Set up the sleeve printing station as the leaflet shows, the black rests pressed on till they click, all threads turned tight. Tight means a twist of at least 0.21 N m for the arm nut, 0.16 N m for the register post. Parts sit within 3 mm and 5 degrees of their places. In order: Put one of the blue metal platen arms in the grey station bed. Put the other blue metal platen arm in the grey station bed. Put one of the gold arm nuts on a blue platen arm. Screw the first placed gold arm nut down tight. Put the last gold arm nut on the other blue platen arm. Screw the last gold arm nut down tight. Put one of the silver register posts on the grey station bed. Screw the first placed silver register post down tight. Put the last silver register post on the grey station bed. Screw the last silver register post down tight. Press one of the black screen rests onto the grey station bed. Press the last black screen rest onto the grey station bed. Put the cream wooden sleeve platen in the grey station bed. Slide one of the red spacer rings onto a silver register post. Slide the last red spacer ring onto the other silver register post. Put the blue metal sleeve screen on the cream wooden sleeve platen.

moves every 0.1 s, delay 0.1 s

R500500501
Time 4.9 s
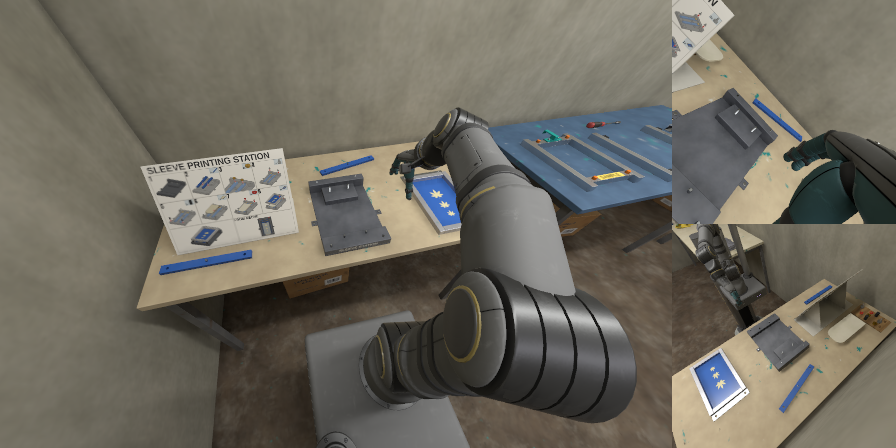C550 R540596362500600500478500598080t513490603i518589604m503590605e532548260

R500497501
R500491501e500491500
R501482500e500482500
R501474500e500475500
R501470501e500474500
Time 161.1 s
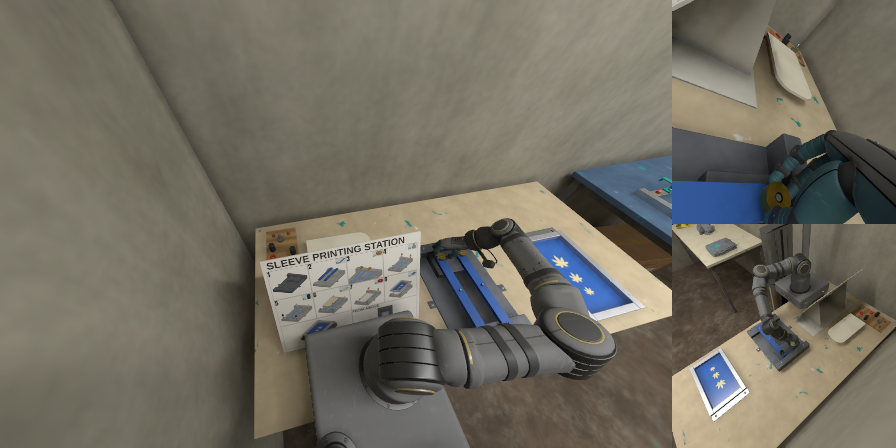C550 R591672353499600499412500547015t507524603i520552604m500553605e595605272

hold
Rt510526489i496484493m501489495
Rt502507499i499496499m500497499
Rt499500500i500501500m499500500
Rt500499500i501501500m500501500
Rt500499500i500502500m500501500
Rt501498500i500501500m500502500
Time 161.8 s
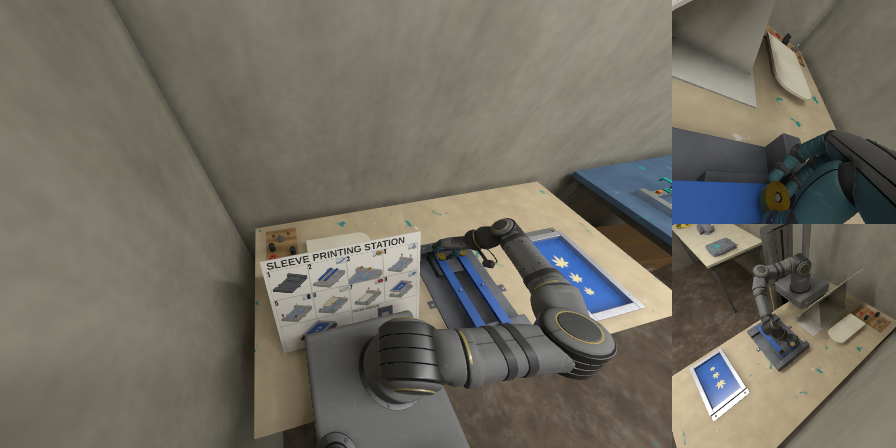C550 R591672353499600499412500547022t508521604i521555605m501555606e595605272

Rt502494500i499507500m500507500
Rt504490500i498514500m501511500
Rt504493500i497513500m501509500
Ri498506500
Ri498499500m501501499
hold
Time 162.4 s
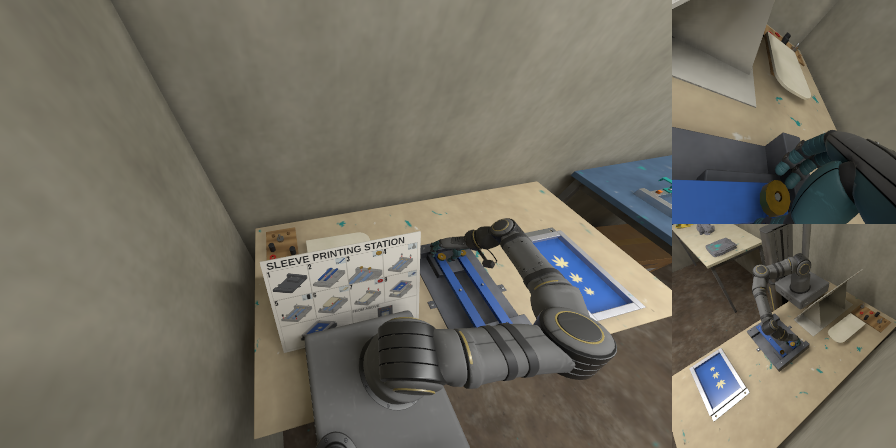C550 R591672353499600499412500547041t512513604i519568605m502566606e595605272

Rm501500500
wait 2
Rt501501500
R498497502
R493487504500501500500
R484479510500502500500
R468478520500505500500
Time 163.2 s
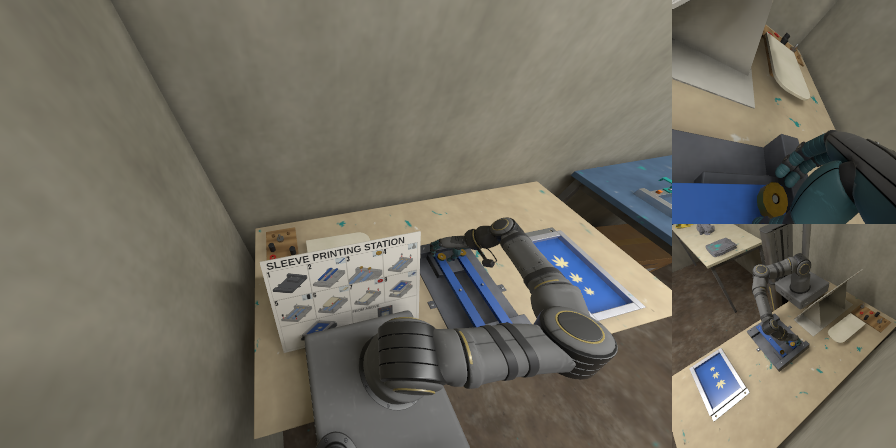C550 R590670354499600499412500548040t513513604i518565605m503566605e594605272

R453481529500507500500
R442484535500509500500
R437485536500509500500e492482525
R435486535500509500500e490482528
R434487534501510500500
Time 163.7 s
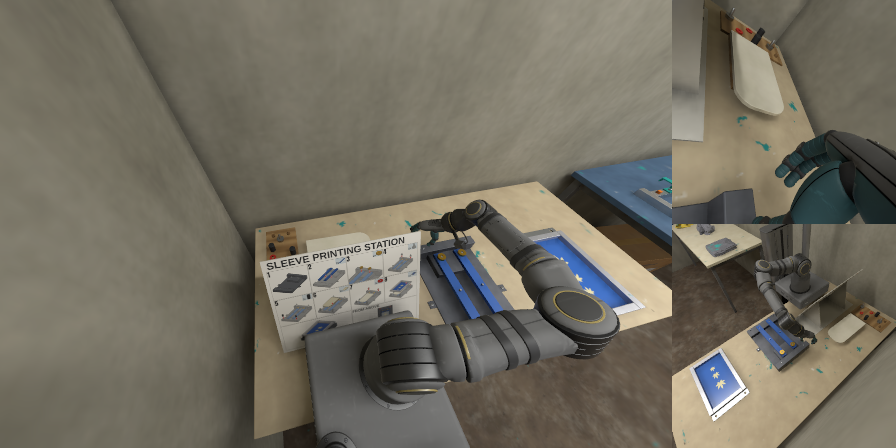C550 R567661368500600499418500558040t513513604i518565605m503566605e591595281

R433489532501510500500
R432490529501510500500
R431492526501510501500
R429493524501510501500
R428496520500510500500
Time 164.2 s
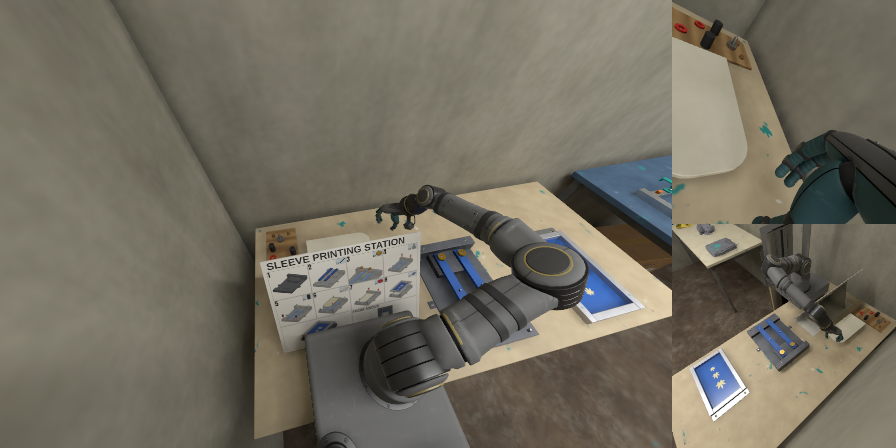C550 R540657380500600499427500569040t513513604i518565605m503566605e583585294

R427497516500510500500
R427499512500510500500e444472531
R427501509501510500500e437474526
R426504505501511500500e430476522
R425506501501511500500e423479516
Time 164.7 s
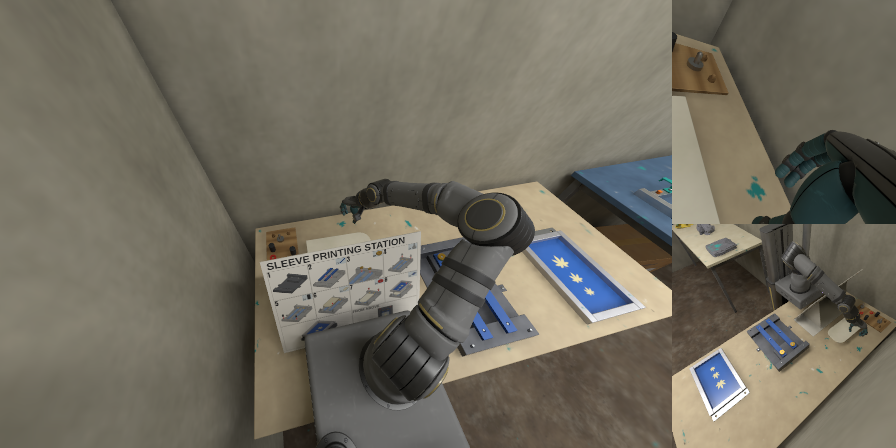C550 R507656387500600499439501579040t513513604i518565605m503566605e560572309

R425507498500510500500e420485510
R426507495500510500500e420491504
R426508493501510500500
R428510491501509500500
R433510489501508500500
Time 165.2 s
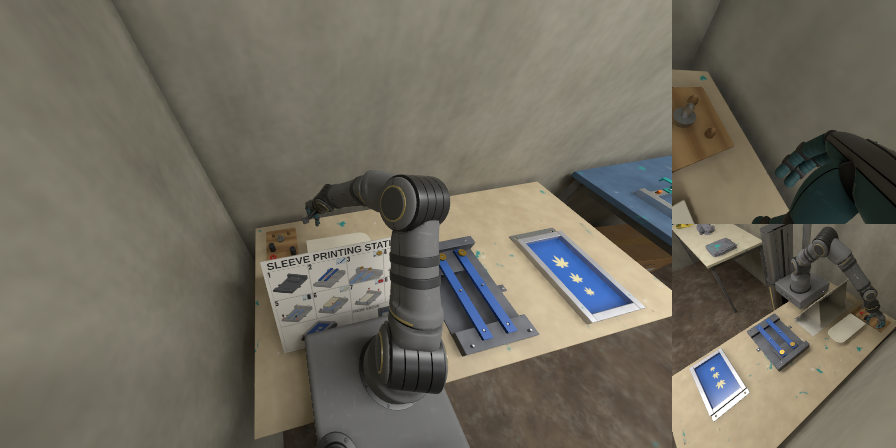C550 R471661386500600499454501589040t513513604i518565605m503566605e519567313

R440510489501508500500
R447510490501507500500
R457511492500506500500
R471514494
R483516497500502500500
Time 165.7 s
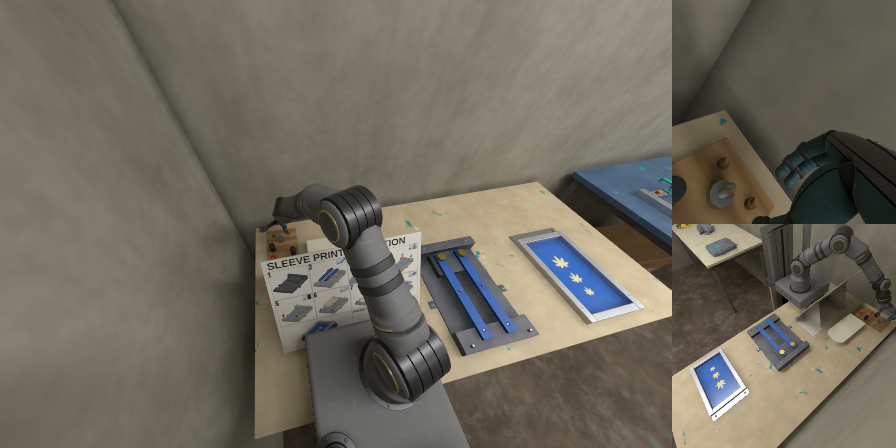C550 R446666382500600500464500593040t513513604i518565605m503566605e501574312

R492511498
hold
hold
R501500500
hold
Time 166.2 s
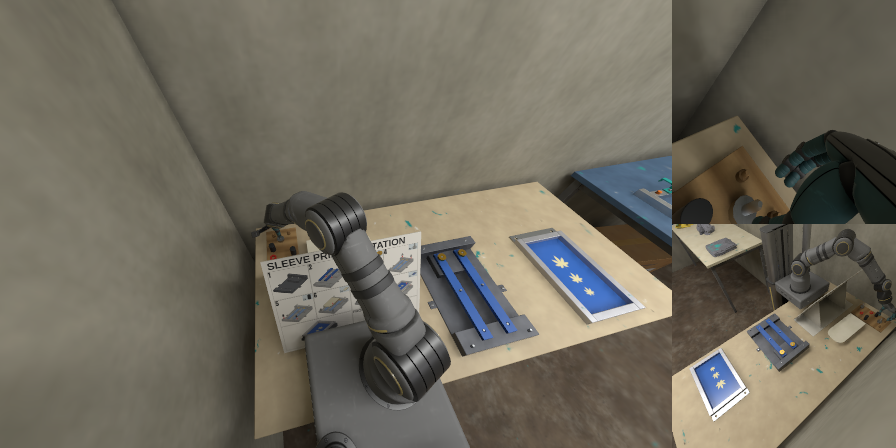C550 R443669381500600500465500594040t513513604i518565605m503566605e498576311

hold
hold
R502500500
hold
R502499500
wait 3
R501503499
R501507498500501501500
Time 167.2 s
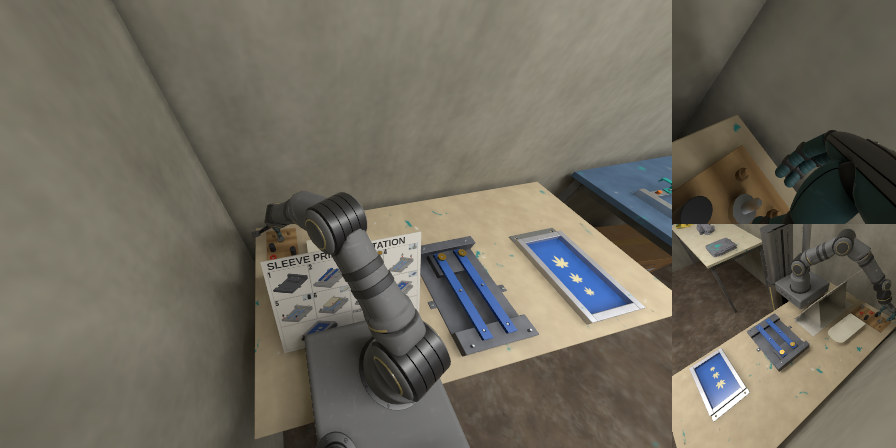C550 R443669381500600500465500594040t513513604i518565605m503566605e498576311

R501514498
R501519499
R501522500
R501523500
R501517500
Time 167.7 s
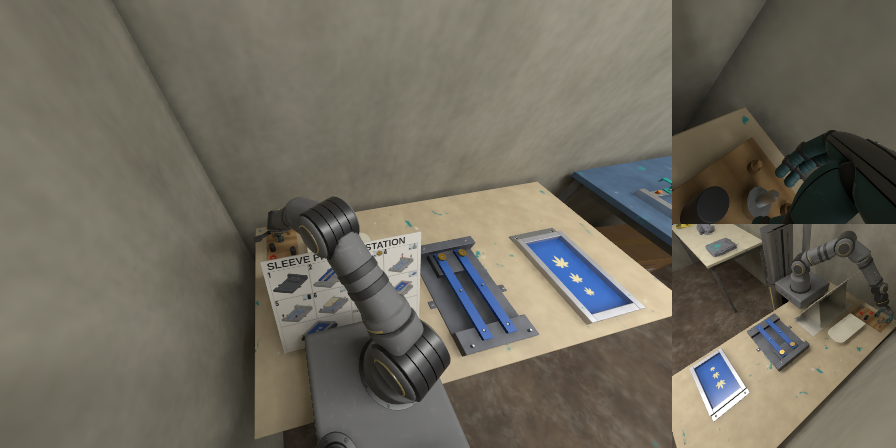C550 R443676381500600500466500594040t513513604i518565605m503566605e494579311

R501511500
hold
hold
hold
Rt500503500i500498500m500497500
Rt500505500i500495500m500495500
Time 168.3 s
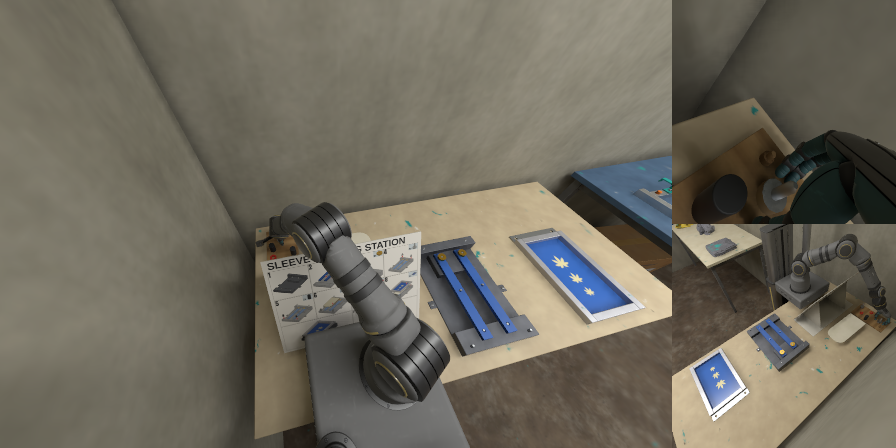C550 R443681380500600500466500594040t513513604i518565605m503566605e492582311

Rm500495500
Rt500504500i500496500m500495500
Rt500503500i500496500m500495500
Rt500503500i500496500m500495500
Rt500503500i500496500m500495500
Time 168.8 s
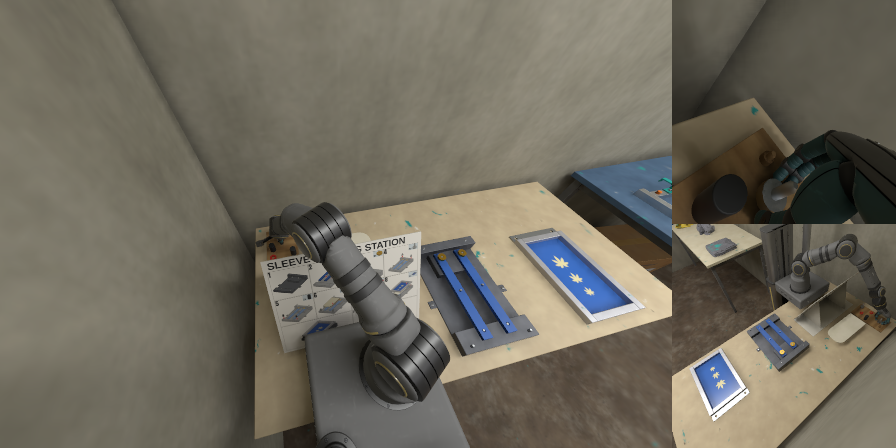C550 R443681380500600500466500594027t513519604i517559605m503558605e492582311

Rt500503500i500496500m500495500
Rt500499500i500501500m500495500
Rt499500500i500499500m500499500
Rt500505499i500497499m500499499
Rt500510498i500494499m500499499
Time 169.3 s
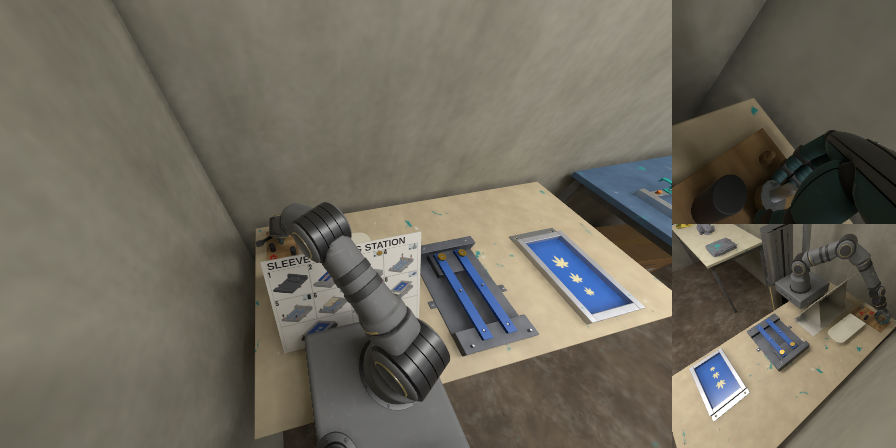C550 R443681381500600500466500594024t513518604i518557605m503554606e492581311

Rt501510498m500498499
Ri500494499m500497499
Rt501509499m500496499
Ri500493499
Rt501509498i499493498
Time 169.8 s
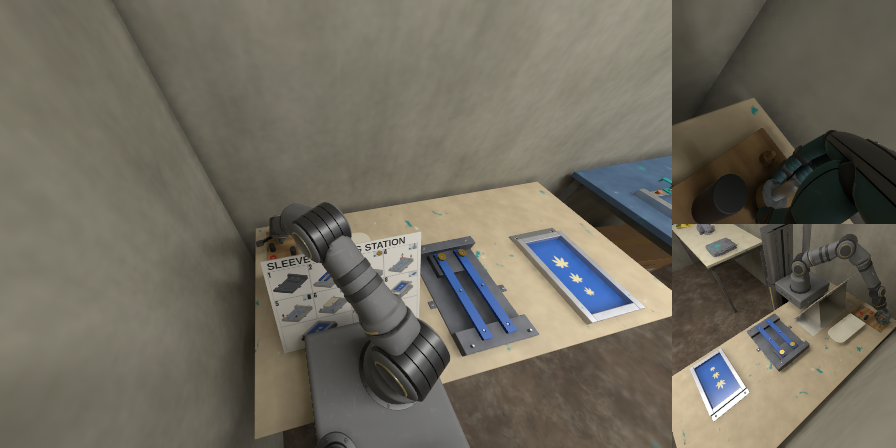C550 R443681380500600500466500594021t513521604i518556605m503553605e492582311

hold
R501498500
R502486500t501510498
R506471500e519482501
R522460500i500493498
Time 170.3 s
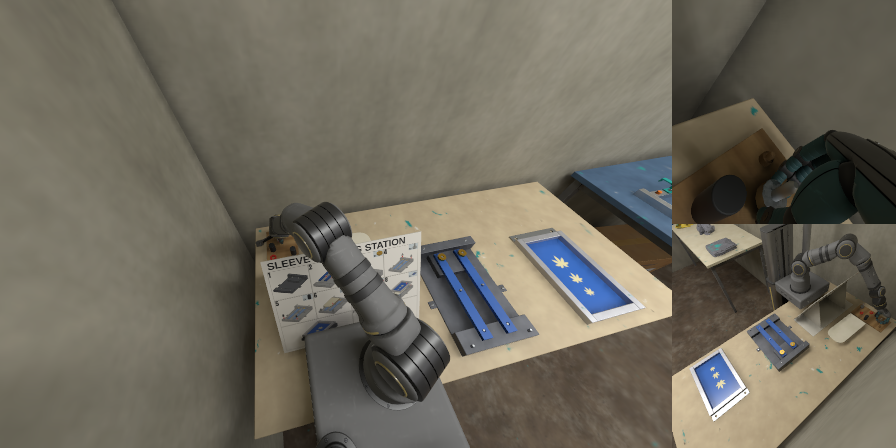C550 R444678380500600500466500594020t513521604i517555605m503553605e494579311

R539455499
R555456498500499500500
R563459497
R568461496
R570463496
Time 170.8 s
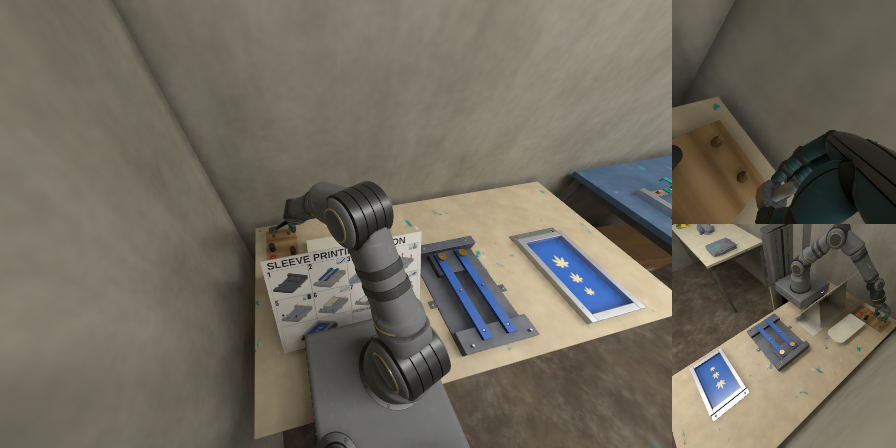C550 R461661380499600501465499594020t513521604i518555605m503553605e509565307

R571465496
R572468497
R572472497
R572475497
R573478497
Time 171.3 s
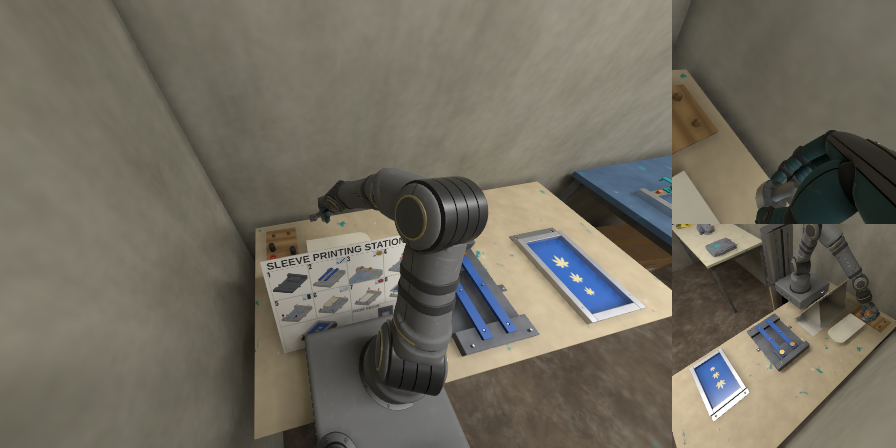C550 R495645378500600501465499594020t513521604i518555605m503553605e536553294

R575480497
R577484497
R578488497500499500500
R579493497
R579498497
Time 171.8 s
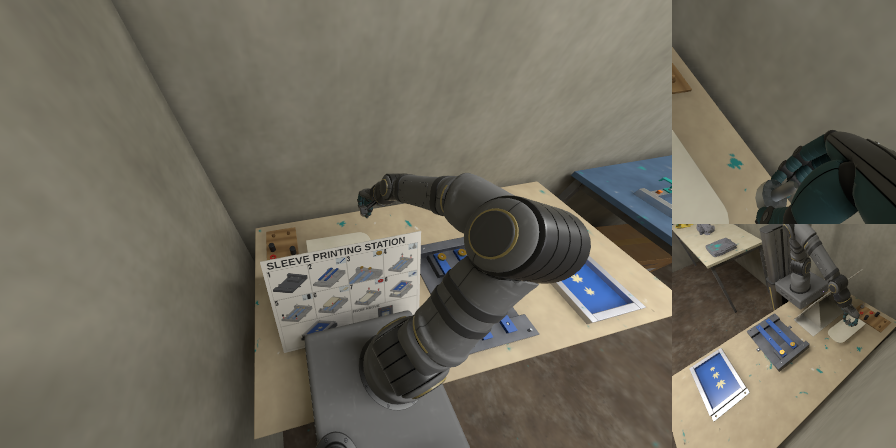C550 R529637376499600500464500593020t513521604i518555605m503553605e556555284

R579504497
R577510497
R576515497
R576518496
R575521496
